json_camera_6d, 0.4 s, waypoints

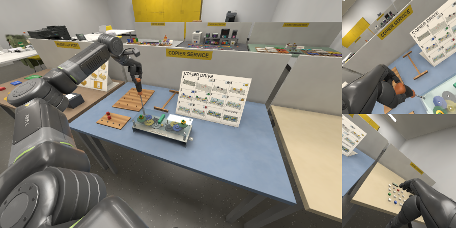R 575 283 212, 26 47 85, 50 -81 30, 96, tips 15 -12 123, 21 106 124, 4 106 125, -13 107 122, -28 104 102. L -182 -185 695, 3 77 64, -37 60 -71, 12, tips 15 -26 124, 16 -61 125, 7 -45 62, -11 -43 56, -22 -42 51. Base. Head 37 38. Camera 590, -2 -77 -64
{"right": {"position": [0.575, 0.283, 0.212], "rotation": [-0.828, -0.343, 0.444, 0.497, -0.815, 0.298], "gripper": 0.096, "thumb": [0.015, -0.012, 0.123], "index": [0.021, 0.106, 0.124], "middle": [0.004, 0.106, 0.125], "ring": [-0.013, 0.107, 0.122], "little": [-0.028, 0.104, 0.102]}, "left": {"position": [-0.182, -0.185, 0.695], "rotation": [0.931, 0.215, -0.297, -0.365, 0.602, -0.710], "gripper": 0.012, "thumb": [0.015, -0.026, 0.124], "index": [0.016, -0.061, 0.125], "middle": [0.007, -0.045, 0.062], "ring": [-0.011, -0.043, 0.056], "little": [-0.022, -0.042, 0.051]}, "base": [0.000, 0.000, 0.000], "head": [0.645, 0.662]}

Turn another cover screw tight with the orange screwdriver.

{"right": {"position": [0.575, 0.283, 0.212], "rotation": [-0.828, -0.343, 0.444, 0.497, -0.815, 0.298], "gripper": 0.096, "thumb": [0.015, -0.012, 0.123], "index": [0.021, 0.106, 0.124], "middle": [0.004, 0.106, 0.125], "ring": [-0.013, 0.107, 0.122], "little": [-0.028, 0.104, 0.102]}, "left": {"position": [-0.184, -0.187, 0.695], "rotation": [0.989, 0.073, -0.130, -0.146, 0.633, -0.760], "gripper": 0.000, "thumb": [0.016, -0.036, 0.122], "index": [0.017, -0.051, 0.122], "middle": [0.007, -0.045, 0.062], "ring": [-0.011, -0.043, 0.055], "little": [-0.022, -0.042, 0.051]}, "base": [0.000, 0.000, 0.000], "head": [0.645, 0.662]}
